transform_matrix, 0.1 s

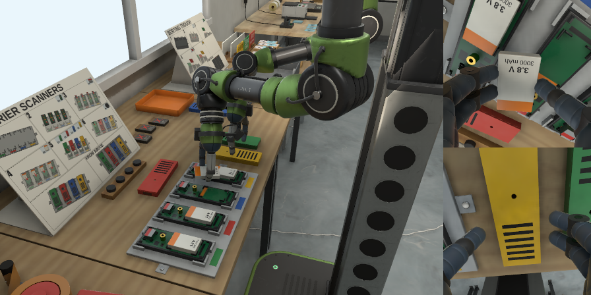R 304 -56 53, 0 0 -100, -1 -100 0, 66, tips 0 -42 146, 12 41 147, -12 41 147. L 330 132 70, 13 -7 -99, -44 89 -12, 36, tips 0 27 145, 12 -26 147, -12 -27 146. Base. Camera 39 881 623, 27 -81 -52, -95 -32 0
right matrix: 1.000 -0.014 -0.003 0.304 -0.014 -1.000 -0.004 -0.056 -0.003 0.004 -1.000 0.053; gripper: 0.066; thumb: 0.000 -0.042 0.146; index: 0.012 0.041 0.147; middle: -0.012 0.041 0.147
left matrix: -0.891 -0.435 0.129 0.330 -0.446 0.892 -0.070 0.132 -0.085 -0.120 -0.989 0.070; gripper: 0.036; thumb: 0.000 0.027 0.145; index: 0.012 -0.026 0.147; middle: -0.012 -0.027 0.146
base: 0.000 0.000 0.000

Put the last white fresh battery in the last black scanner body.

right matrix: 1.000 -0.001 0.001 0.305 -0.001 -1.000 0.005 -0.054 0.001 -0.005 -1.000 0.053
left matrix: -0.991 -0.116 0.062 0.308 -0.118 0.993 -0.028 0.157 -0.058 -0.035 -0.998 0.056; gripper: 0.021; thumb: 0.000 0.021 0.144; index: 0.012 -0.021 0.146; middle: -0.012 -0.023 0.145
